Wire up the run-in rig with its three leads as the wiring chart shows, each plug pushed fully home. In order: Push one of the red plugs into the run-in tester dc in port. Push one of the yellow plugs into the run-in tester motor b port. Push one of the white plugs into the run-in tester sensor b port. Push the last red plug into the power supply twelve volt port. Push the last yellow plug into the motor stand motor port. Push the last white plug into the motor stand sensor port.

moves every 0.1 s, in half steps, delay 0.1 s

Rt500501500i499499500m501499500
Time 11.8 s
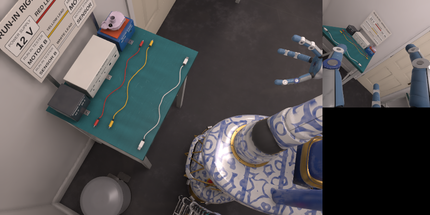C571 R597672350404507528525468591142t500418647i571541647m429541647e617604302

Rt500502500i495497501m505497501
Rt500521506i480489506m520489506
Rt500529507i480489505m520489505
Rt500529506i480489504m520489504
Rt500533501i480488502m520488502
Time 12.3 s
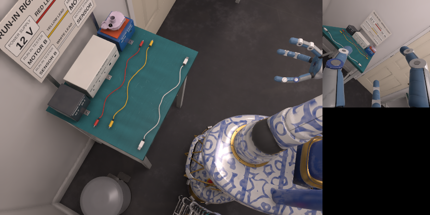C571 R597672350404507528525468591114t500435652i557533651m444533651e617604302

Rt500536495i480488500m520488500
Rt500536491i480488499m520488499
Rt500534486i481489497m519489497
Rt500531481i481489495m519489495
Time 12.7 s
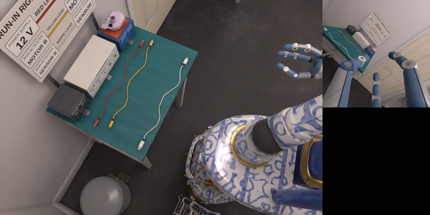C571 R597672350404507528525468591050t500478650i534519652m466519652e617604302

Rt500528478i484491495m516491495
Rt500524476
Rt500519479
Rt500514481
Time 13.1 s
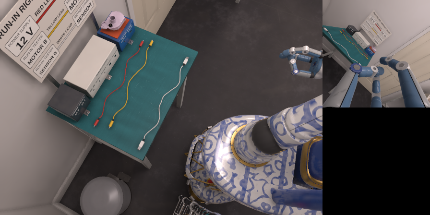C571 R597672350404507528525468591016t500514625i514508647m486508647e617604302

Rt500507485 B503495500
Rt500503491 B508484500
Rt500500495 B514473500
Rt500499496 B517469500
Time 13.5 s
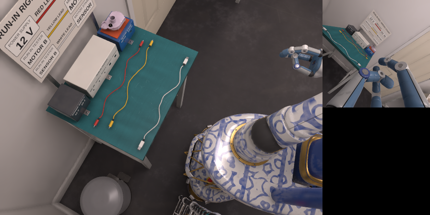C571 R596671353404507528525468591022t500528605i513507647m487507647e616604305

Rt500499496 B514474500
Rt500500497 B507486500
Rt500500498
hold
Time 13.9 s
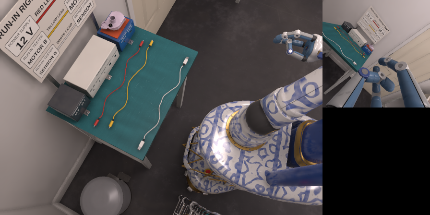C571 R594672365404507528525468592022t500527600i513507647m487507647e614604316

hold
Rt500500501
hold
Rt500501502
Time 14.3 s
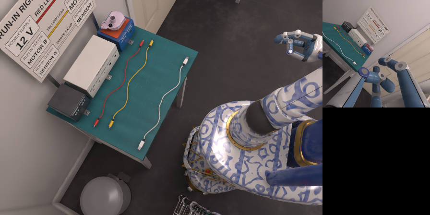C571 R594672365404507528525468591022t500527599i513507647m487507647e614604316

hold
Rt500501502
hold
Rt500500501
hold
R496506501499496498500
R491512503497492495500
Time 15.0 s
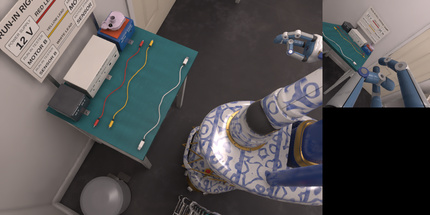C571 R594672365404507528525468591022t500528602i513507647m487507647e614604316

R486518504496486493500
R482526505495482490500e496504526
R479532508494478486500e493506536
R475538507493474483500e490506539
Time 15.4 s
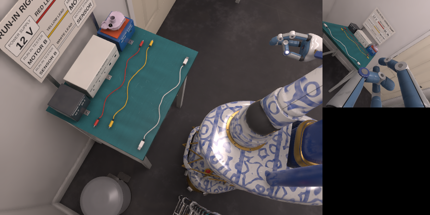C571 R591676365403512519514469594022t500528602i513507647m487507647e614605320

R473544506492470479500e489508543
R470550508492466477500e485510548
R470556510495462474500e480512552
R470560510497458470500e471512556
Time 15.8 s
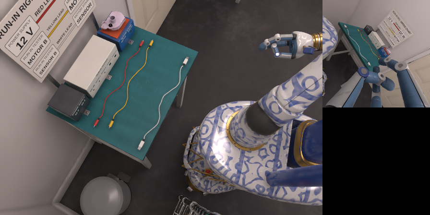C571 R586686366404527496489475596022t500528602i512507647m488507647e612607329

R470564510497454468500e461512559
R471566512500450465500e452514561
R472566517503448463500e442514560
R473566521505446462500e432514559
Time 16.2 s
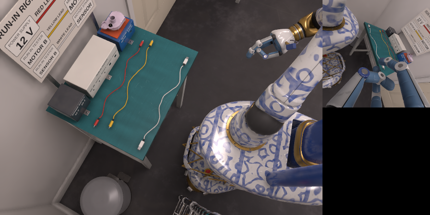C571 R580700367419547465452483586022t500528602i512507647m488507647e605610342

R470566529510442459500e421516555
R470564537514440460500e410516548
R466560544520438462500e402518539
R462556551524436463500e395518529
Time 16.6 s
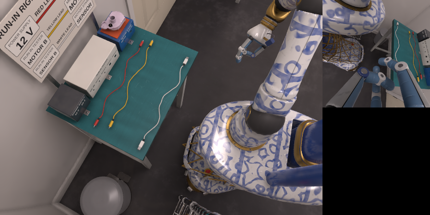C571 R575715372456568441418496557022t500528602i512507647m488507647e589614355

R453550559526434464500e390518519
R440542566529432467500e386518505
R428534570532432470500e383518492
R415526568535432475500e385518480
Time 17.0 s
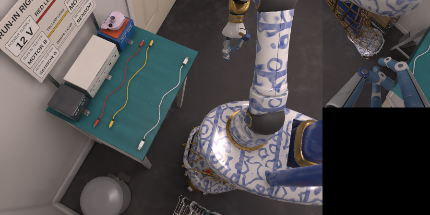C571 R567727385504583445402513513022t500528602i512507647m488507647e566619360

R400518568536432478500e387518468
R387512562535432481500e391520459
R373504553534434485500e399520448
R364498542533436489500e407518440
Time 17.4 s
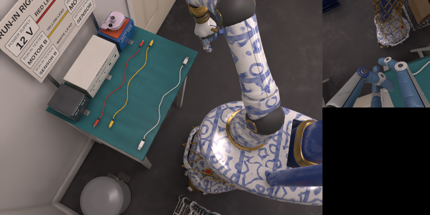C571 R547731400539590478410531470022t500528602i512507647m488507647e542623355

R359494530532438491500e417516437
R359490518531442495500e426514434
R360486506528446496500e435514430
R368484493526450497500e447514434
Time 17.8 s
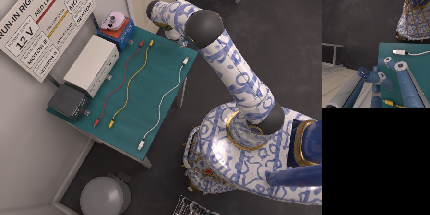C571 R517730408546587518433547442022t500528602i512507647m488507647e524628342

R377484486521456500500e456512439
R389486481518460501500e463512443
R406486478516466501500
R425488477513474500500
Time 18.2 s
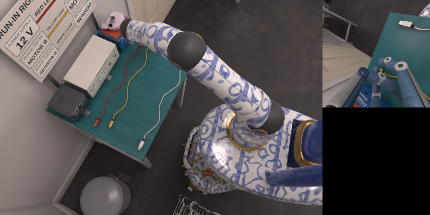C571 R490727407536582545455558432022t500528602i512507647m488507647e514631329

R441490480510480501500
R460494486506486502500
R479496494504492501500
hold
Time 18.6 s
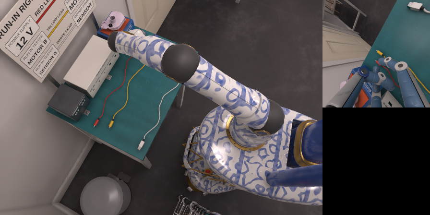C571 R477725403528578556466562430022t500528602i512507647m488507647e511632323

R500500500
hold
hold
R495508503
R488520505
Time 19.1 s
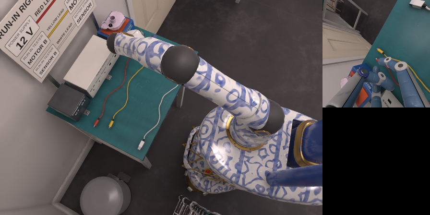C571 R476725402527578557467563430022t500528602i512507647m488507647e510632322

R477536508
R468548509
R462554509
R464552510
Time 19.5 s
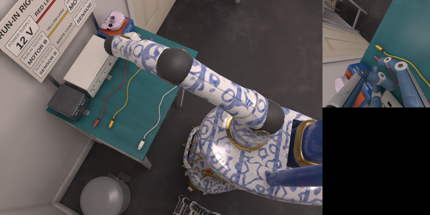C571 R471732404527578557467563430022t500528602i512507647m488507647e507639325

R472540508
R482526505
R491512502
hold
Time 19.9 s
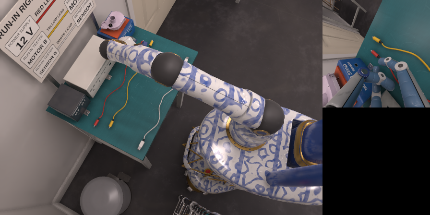C571 R465740406528578557467563430022t500528602i512507647m488507647e503650328

hold
hold
R501504502498498499500
R502508507
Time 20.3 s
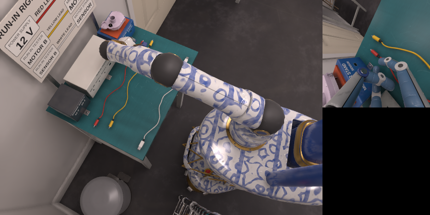C571 R465741406527578557467563430022t500528602i512507647m488507647e503650328

R507514512500498500500
R509520517
R511524520500498500500
R511524518500496500500
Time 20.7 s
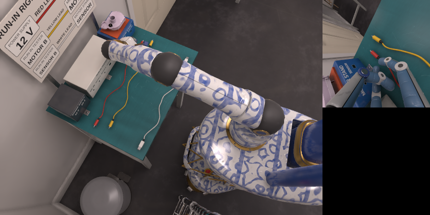C571 R466744408527578557468563429022t500528602i512507647m488507647e503652330

R509522513
R506518508499498502500
R503516505
R501512502
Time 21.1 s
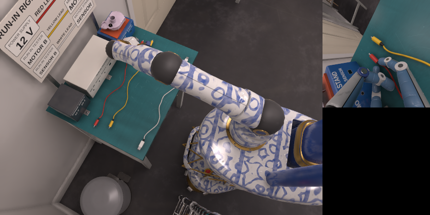C571 R468749411525578557469563428022t500528602i512507647m488507647e503654332

R500508500i499500500m501500500
R499508502i499502501
Ri498504502m501503502
Ri498506502m500506503
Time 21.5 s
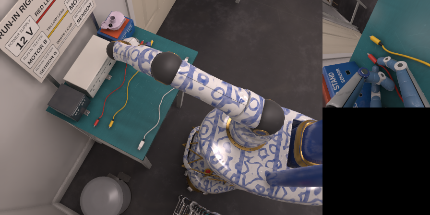C571 R467750411525578557469562428020t500528602i512504646m489505646e502655332

Ri497509502m500508503
Ri497511501m499510502
hold
Ri490496496m509495496
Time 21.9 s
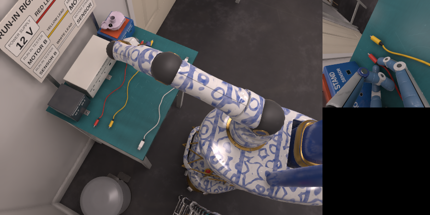C571 R467749411525578557469563428020t500528602i512505647m489506647e503655332

R502510501t500500499i484491490m516490490
Rt500500498m516491490
Ri489496493m513497492
Ri490499495m511501495
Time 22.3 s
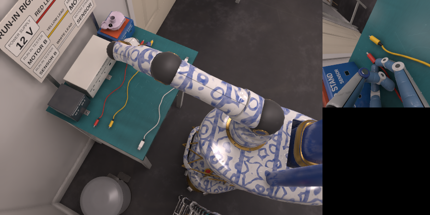C571 R468751411525578557469562428014t500528601i508500644m492500644e502655332

hold
Rt500500501i489498494m510501496
hold
hold
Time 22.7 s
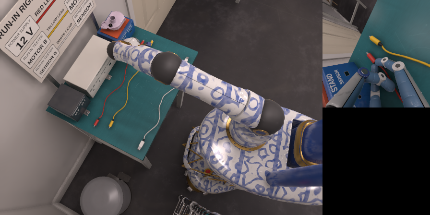C571 R468751411525578557469562428014t500528600i508501644m492500644e502655332

hold
R500494500
R500488500
R499476496500496500500
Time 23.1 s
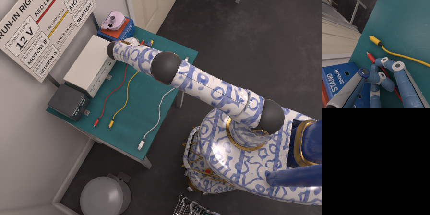C571 R468750411525578557469562428014t500528601i508501644m492500644e503655332

R500464492500492500500
R498448485499484502500
R498442479497478503500
R495444469496472505500e525426466
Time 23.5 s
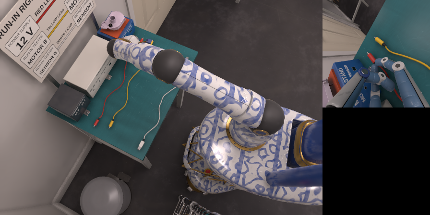C571 R467743410520578559473562426014t500528601i508500644m492500644e504647330

R491454462496468505500
R485466452496464505500
R483480447496464505500
R478492441496464505500
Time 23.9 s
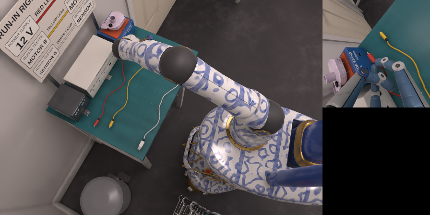C571 R465733402503580560489560420014t500528601i508500644m492500644e510632322

R477498439494464505500
R477500439494464505500
R476500441496464505500
R476500441496464505500
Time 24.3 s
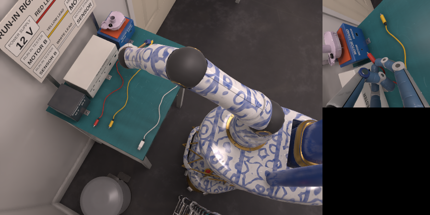C571 R460732389484582556509557418014t500528601i508500644m492500644e514625316

R476500441496466507500
R476500441496464507500
R476500441496464505500
R476500441496464505500
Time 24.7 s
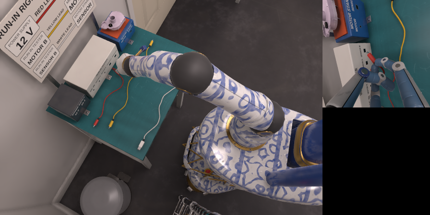C571 R454732375467582547527556422014t500528601i508500644m492500644e516621310

R476500441494464506500
R476500441494464506500
R478502443496464505500
R477506445496464505500
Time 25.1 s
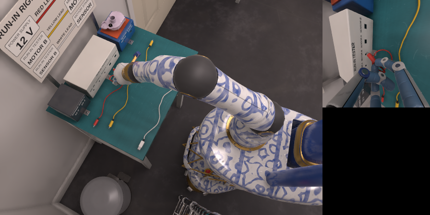C571 R448732362452581534545556430013t500528601i508500644m492500644e518619307

R476510449496464507500
R474518455496466507500
R475526457496468505500e484520512
R477530466497472503500
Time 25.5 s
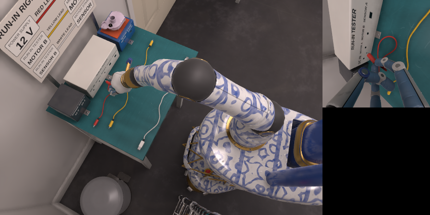C571 R443734350442579518559557443013t500528601i508500644m492501644e516621306

R481528473497476503500
R487522481497482503500t500500501i490497494m510498495
R491514487497488503500m511496493
hold
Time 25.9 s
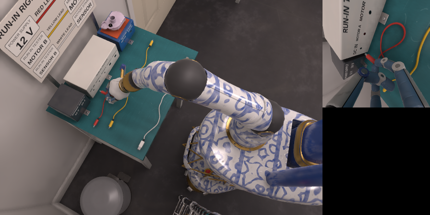C571 R438740344438578506567557453012t500528601i507500644m494501644e513625309

R500502500t500500499i489498494m511496493
Rt500499498i489499494
hold
hold
